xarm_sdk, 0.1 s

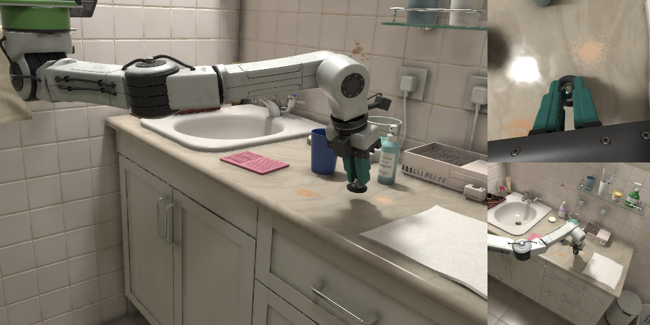R 788 -566 886, 39 2 -92, 7 -100 0, 16. Camera 41 -1123 1204, 59 74 -31, 79 -61 4
arm.set_servo_cartesian([788.0, -566.0, 885.9, 179.8, -22.9, 3.9])
arm.set_gripper_position(146)

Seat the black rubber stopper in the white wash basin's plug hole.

arm.set_servo_cartesian([787.4, -565.8, 903.8, 179.9, -22.9, 3.9])
arm.set_gripper_position(0)
